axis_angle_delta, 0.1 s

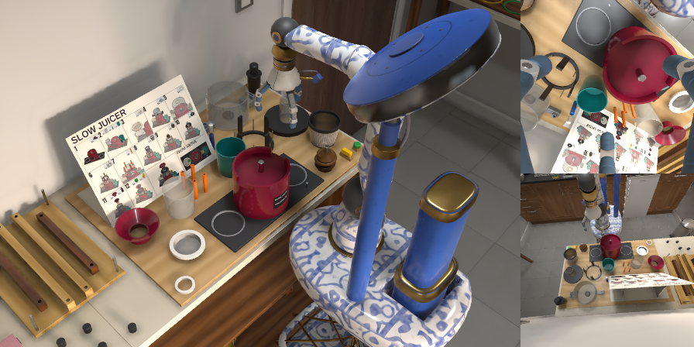R 380 -22 323, -1 0 -100, -12 99 0, 117, tips 0 -67 147, 58 33 147, -58 33 147. Base. Camera -516 971 1433, 49 -50 -72, -71 -71 0

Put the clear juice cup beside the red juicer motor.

position: 2.3 4.5 -2.8; rotation: 0.10 -0.10 0.99 3.5; gripper: 10.2; thumb: 0.0 0.4 0.2; index: -1.4 -0.8 0.1; middle: 1.4 -0.8 0.1
